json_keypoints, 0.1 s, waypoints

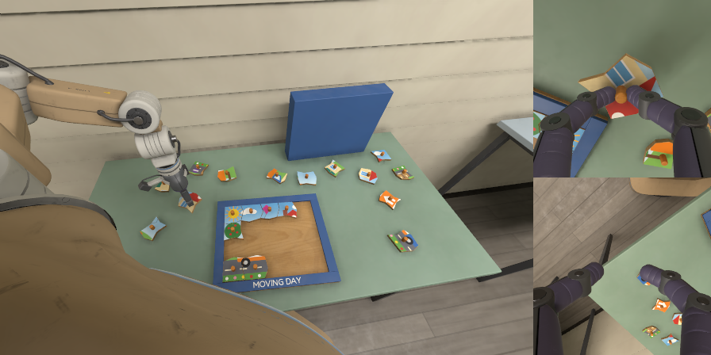R 320 -289 327, 0 0 -100, 0 100 0, 33, tips 0 -25 146, 0 25 146. L 257 437 74, 1 0 -100, 39 92 1, 7, tips 0 12 146, 0 -13 147. Base. Head 31 52. Camera 84 41 628, 53 32 -78, 52 -85 0
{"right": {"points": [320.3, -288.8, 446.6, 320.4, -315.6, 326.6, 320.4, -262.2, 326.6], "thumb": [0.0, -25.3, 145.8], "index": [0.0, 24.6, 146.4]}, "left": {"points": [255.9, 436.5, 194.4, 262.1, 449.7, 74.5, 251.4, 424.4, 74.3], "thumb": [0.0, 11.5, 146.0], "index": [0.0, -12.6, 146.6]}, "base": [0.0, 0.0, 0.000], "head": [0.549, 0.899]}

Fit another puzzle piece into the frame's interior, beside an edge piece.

{"right": {"points": [321.5, -289.6, 446.5, 320.1, -316.2, 326.4, 320.1, -262.1, 326.6], "thumb": [0.0, -25.4, 145.9], "index": [0.0, 25.5, 146.7]}, "left": {"points": [286.7, 350.2, 194.3, 289.3, 359.3, 74.3, 284.0, 340.0, 74.4], "thumb": [0.0, 6.2, 144.0], "index": [0.0, -4.7, 143.7]}, "base": [-0.1, 0.1, 0.000], "head": [0.537, 0.899]}
